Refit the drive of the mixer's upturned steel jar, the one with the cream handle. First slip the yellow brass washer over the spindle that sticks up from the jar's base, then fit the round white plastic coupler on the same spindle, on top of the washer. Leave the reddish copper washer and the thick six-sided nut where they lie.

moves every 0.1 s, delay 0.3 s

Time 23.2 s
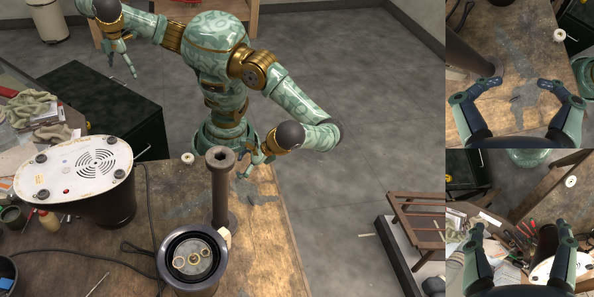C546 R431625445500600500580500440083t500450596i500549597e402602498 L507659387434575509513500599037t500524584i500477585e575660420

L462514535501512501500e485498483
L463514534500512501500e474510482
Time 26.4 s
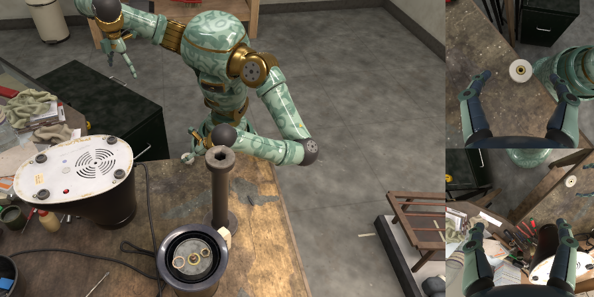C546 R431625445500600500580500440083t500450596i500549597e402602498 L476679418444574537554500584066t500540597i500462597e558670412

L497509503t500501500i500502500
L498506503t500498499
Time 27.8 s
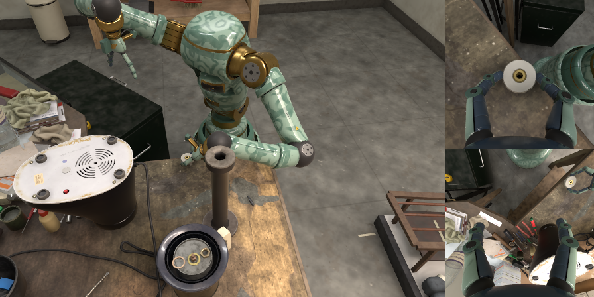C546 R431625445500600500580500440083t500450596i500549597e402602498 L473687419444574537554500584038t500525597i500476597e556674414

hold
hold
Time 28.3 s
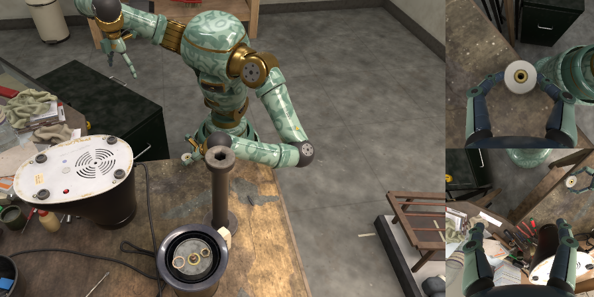C546 R431625445500600500580500440083t500450596i500549597e402602498 L473687419444574537554500584035t500524596i500478596e556674414

L500480501
L500473499500496500500
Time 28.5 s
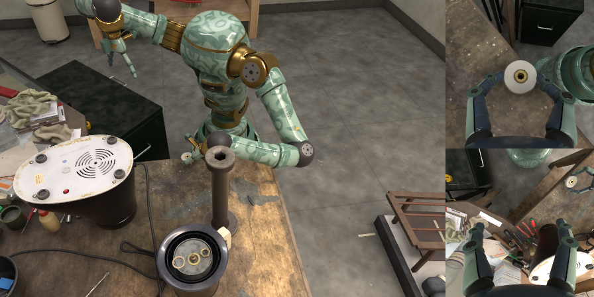C546 R431625445500600500580500440083t500450596i500549597e402602498 L473686419444574537554500584035t500524596i500478596e556674414

L500465496500492500500
L499457491500490500500
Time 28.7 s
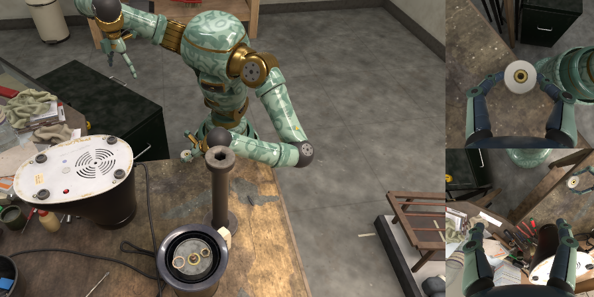C546 R431625445500600500580500440083t500450596i500549597e402602498 L473682419444574536554500584035t500524596i500478596e555673413

L498451485500490500500
L497449480500490500500
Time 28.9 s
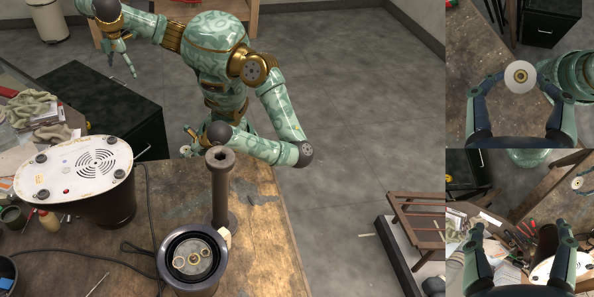C546 R431625445500600500580500440083t500450596i500549597e402602498 L473676419443574534551500586035t500524596i500478596e554672411

L497450478500490500500
L497451477500490500500
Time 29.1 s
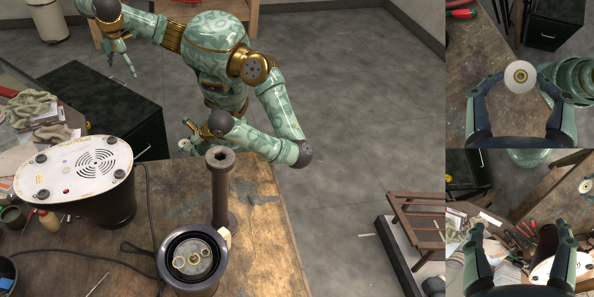C546 R431625445500600500580500440083t500450596i500549597e402602498 L472667416440574530544500590035t500524596i500478596e552668408

L497451476500490500500
L497452474500490500500
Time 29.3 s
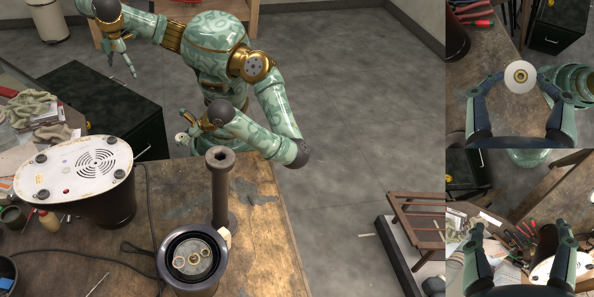C546 R431625445500600500580500440083t500450596i500549597e402602498 L471656411438575525538500593035t500524596i500478596e549664403

L497455470500490500500
R501499501 L499459466500490500500e487469491
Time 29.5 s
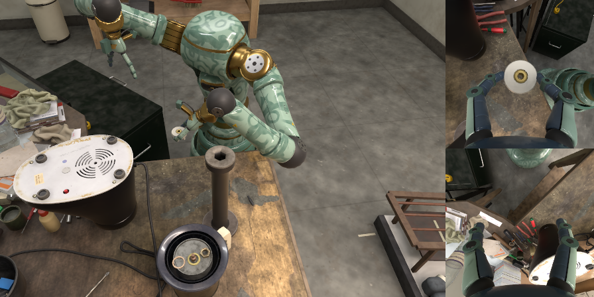C546 R431625445500600500580500440083t500450596i500549597e402602498 L471645406437575521531499595035t500524596i500478596e545658400

L502464461499490500500e493470494
L505471456499490500500e496475497
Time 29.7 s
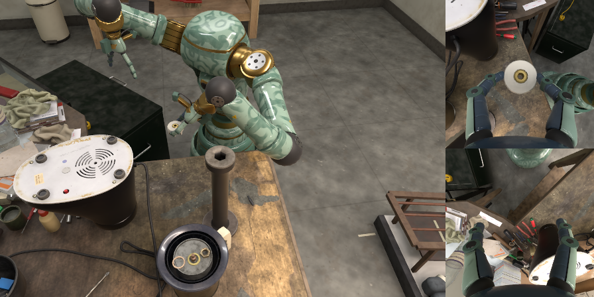C546 R431625445500600500580500440083t500450596i500549597e402602498 L470635400435575516523499597035t500524596i500478596e540652397

L507479452500490500500e497475498
L509488449500490500500e498480499
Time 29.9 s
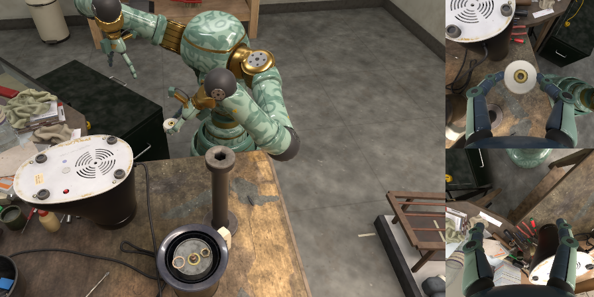C546 R431625445500600500580500440083t500450596i500549597e402602498 L470627392434575511516499599035t500524596i500478596e537645395

L511495448499490500500
L512502449499490500500
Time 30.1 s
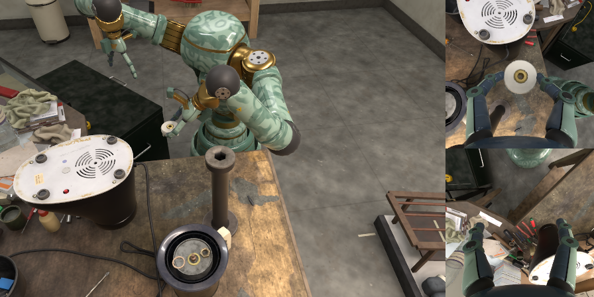C546 R431625445500600500580500440083t500450596i500549597e402601498 L471621382434575507509499600035t500524596i500478596e536639394

L513507450499489500500
L514510450499489500500
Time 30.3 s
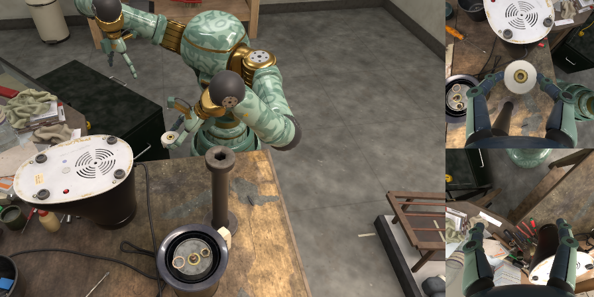C546 R431625445500600500580500440083t500450596i500549597e402601498 L473619370434575502501499600035t500524596i500478596e536635394

L513512450500490500500
L513516451500490500500
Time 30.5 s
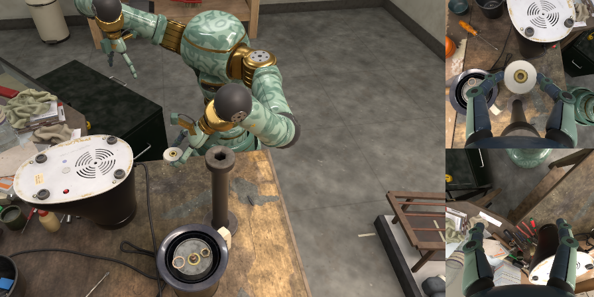C546 R431625445500600500580500440083t500450596i500549597e402601498 L475620359434575496494499600035t500524596i500478596e535632393

L513521455499490500500
L512530464499490500500
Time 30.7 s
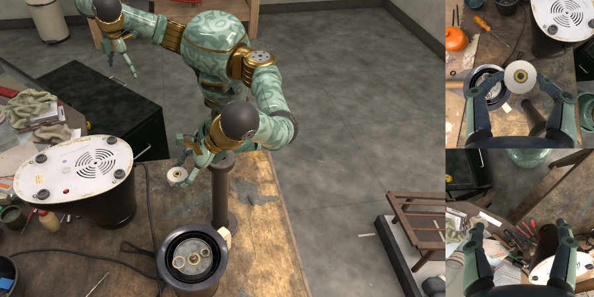C546 R431625445500600500580500440083t500450596i500549597e402601498 L478623347434575491486500599035t500524596i500478596e533631393

L510538474500490500500
L507539484
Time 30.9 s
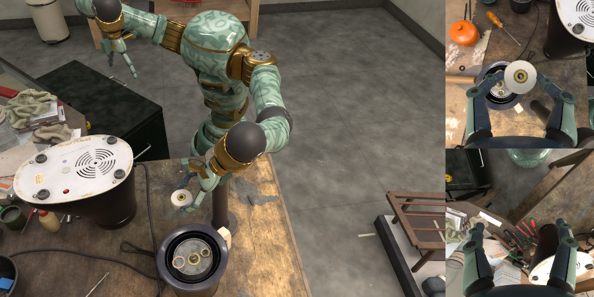C546 R431625445500600500580500440083t500450596i500549597e402601498 L481627336435575487479499598035t500524596i500478596e530627393

L504534493
L502525499499499500500
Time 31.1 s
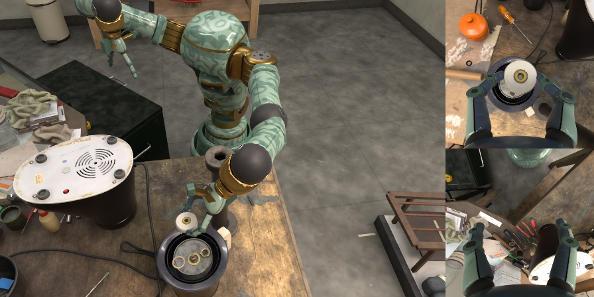C546 R431625445500600500580500440083t500450596i500549597e402601498 L483634329436575482472500596035t500524596i500478596e526626394

L501519502
L501513503
